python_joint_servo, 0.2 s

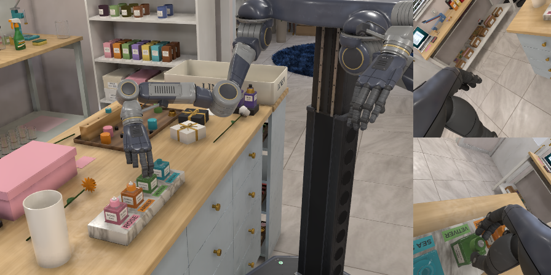R joints -19 62 59 56 -12 -97 -88, 615 -140 104, 0 2 -100, 40 91 2, 28, tips 15 25 124, 24 69 125, 6 68 125, -10 40 66, -21 39 60. L joints 92 79 -42 113 87 -102 13, 357 401 350, 0 0 -100, -100 0 0, 96, tips 15 12 123, 21 -106 124, 4 -106 125, -13 -107 122, -28 -104 102. Torso joints 688. Base. Camera 1259 902 737, -59 -70 -40, -75 66 -3
right.servo_j([-0.335, 1.090, 1.027, 0.981, -0.201, -1.698, -1.532])
right.gripper.move(0.028)
right.move_thumb(0.015, 0.025, 0.124)
right.move_index(0.024, 0.069, 0.125)
right.move_middle(0.006, 0.068, 0.125)
right.move_ring(-0.010, 0.040, 0.066)
right.move_little(-0.021, 0.039, 0.060)
left.servo_j([1.613, 1.384, -0.740, 1.965, 1.525, -1.782, 0.232])
left.gripper.move(0.096)
left.move_thumb(0.015, 0.012, 0.123)
left.move_index(0.021, -0.106, 0.124)
left.move_middle(0.004, -0.106, 0.125)
left.move_ring(-0.013, -0.107, 0.122)
left.move_little(-0.028, -0.104, 0.102)
torso.move(0.688)
base.move(0.000, 0.000, 0.000)

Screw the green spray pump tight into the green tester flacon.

right.servo_j([-0.176, 1.183, 0.926, 0.661, -0.190, -1.792, -1.788])
right.move_middle(0.007, 0.068, 0.125)
left.servo_j([1.615, 1.381, -0.742, 1.966, 1.524, -1.782, 0.230])
